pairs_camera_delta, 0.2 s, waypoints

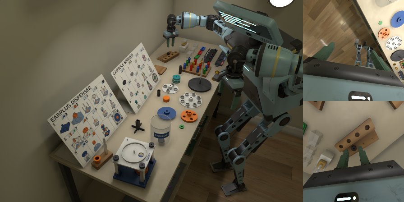R 152 -449 2038, 1 78 63, -91 26 -32, 30. L 333 -13 1115, -1 77 64, -24 -62 75, 110. Base. Camera 1048, 1 -78 -63

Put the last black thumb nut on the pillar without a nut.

R: position x=-1 y=+11 z=+40 rotation rx=+0.0 ry=-4.6 rz=-3.1 | L: position x=+0 y=+0 z=+0 | base forward=+0 left=+0 turn_left=+0.0
